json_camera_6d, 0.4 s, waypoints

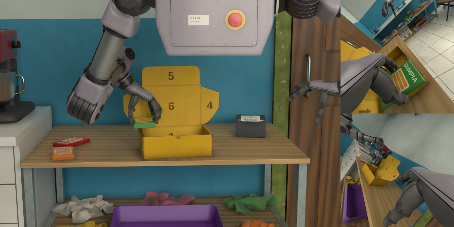R 439 -16 1716, -45 75 50, -65 -65 39, 96, tips 15 -10 123, 26 103 125, 5 104 125, -16 104 122, -39 99 105. L -95 23 1851, 0 97 25, -100 3 -9, 70, tips 15 -6 125, 25 -91 125, 5 -92 125, -15 -92 122, -36 -84 110. Base. Camera 1309, -1 -98 -18
{"right": {"position": [0.439, -0.016, 1.716], "rotation": [-0.617, 0.145, -0.774, -0.648, -0.651, 0.395], "gripper": 0.096, "thumb": [0.015, -0.010, 0.123], "index": [0.026, 0.103, 0.125], "middle": [0.005, 0.104, 0.125], "ring": [-0.016, 0.104, 0.122], "little": [-0.039, 0.099, 0.105]}, "left": {"position": [-0.095, 0.023, 1.851], "rotation": [0.097, 0.247, -0.964, -0.995, 0.028, -0.093], "gripper": 0.070, "thumb": [0.015, -0.006, 0.125], "index": [0.025, -0.091, 0.125], "middle": [0.005, -0.092, 0.125], "ring": [-0.015, -0.092, 0.122], "little": [-0.036, -0.084, 0.110]}, "base": [0.000, 0.000, 0.000]}

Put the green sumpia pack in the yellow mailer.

{"right": {"position": [0.440, -0.017, 1.716], "rotation": [-0.617, 0.145, -0.774, -0.648, -0.651, 0.395], "gripper": 0.096, "thumb": [0.015, -0.010, 0.123], "index": [0.026, 0.104, 0.125], "middle": [0.005, 0.105, 0.125], "ring": [-0.016, 0.104, 0.122], "little": [-0.040, 0.102, 0.103]}, "left": {"position": [-0.013, 0.069, 1.884], "rotation": [0.149, 0.249, -0.957, -0.989, 0.039, -0.144], "gripper": 0.056, "thumb": [0.016, -0.016, 0.125], "index": [0.025, -0.087, 0.125], "middle": [0.005, -0.089, 0.125], "ring": [-0.015, -0.089, 0.122], "little": [-0.037, -0.086, 0.110]}, "base": [0.000, 0.000, 0.000]}
